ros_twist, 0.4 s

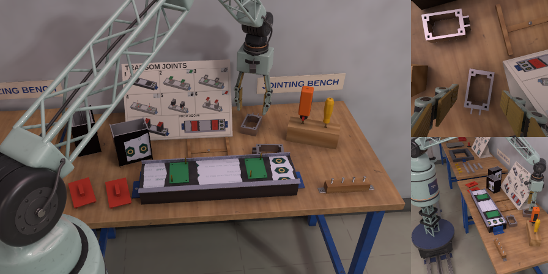R 999 127 107, -2 -1 -100, -34 94 0, 88. Base. Camera -130 -600 993, 60 52 -61, 64 -77 -3

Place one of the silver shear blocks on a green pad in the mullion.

twist: {linear: {x: 0.005, y: 0.005, z: -0.022}, angular: {x: -0.02, y: -0.01, z: -0.03}}
gripper: {position: 0.088}
cmd_vel: {linear: {x: 0.000, y: 0.000}, angular: {z: 0.000}}
